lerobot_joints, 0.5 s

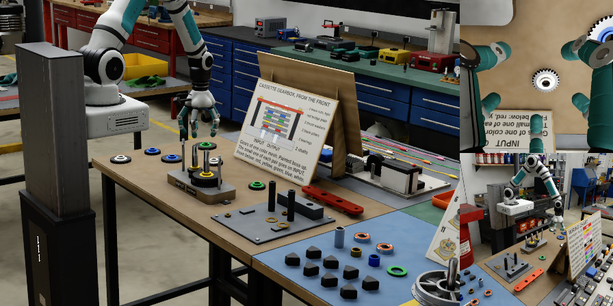R joints -18 33 115 0 33 -18, 507 145 140, -1 -1 -100, 80 60 -1, 96, tips 0 -56 147, 53 -17 147, 33 45 147, -33 45 147, -53 -18 147. Torso joints 839. Base. Camera -803 -1834 817, 56 77 -31, 81 -59 2
{"j1.pos": -17.9, "j2.pos": 32.7, "j3.pos": 115.3, "j4.pos": -0.4, "j5.pos": 32.7, "j6.pos": -18.3, "grip.pos": 61, "thumb_x.pos": 0.0, "thumb_y.pos": -56.5, "thumb_z.pos": 146.5, "index_x.pos": 53.1, "index_y.pos": -17.5, "index_z.pos": 146.7, "middle_x.pos": 32.9, "middle_y.pos": 45.1, "middle_z.pos": 146.8, "ring_x.pos": -33.1, "ring_y.pos": 45.4, "ring_z.pos": 146.7, "little_x.pos": -53.1, "little_y.pos": -17.7, "little_z.pos": 147.0, "t1.pos": 838.7, "forward.pos": 0.0, "left.pos": 0.0, "turn_left.pos": 0.0}

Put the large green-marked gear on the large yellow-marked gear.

{"j1.pos": -24.3, "j2.pos": 47.7, "j3.pos": 93.4, "j4.pos": 0.2, "j5.pos": 39.3, "j6.pos": -10.9, "grip.pos": 61, "thumb_x.pos": 0.0, "thumb_y.pos": -56.2, "thumb_z.pos": 146.7, "index_x.pos": 53.2, "index_y.pos": -17.9, "index_z.pos": 146.8, "middle_x.pos": 33.1, "middle_y.pos": 45.5, "middle_z.pos": 146.9, "ring_x.pos": -32.8, "ring_y.pos": 45.5, "ring_z.pos": 146.8, "little_x.pos": -53.1, "little_y.pos": -17.4, "little_z.pos": 147.1, "t1.pos": 838.7, "forward.pos": -0.1, "left.pos": 0.0, "turn_left.pos": 0.0}
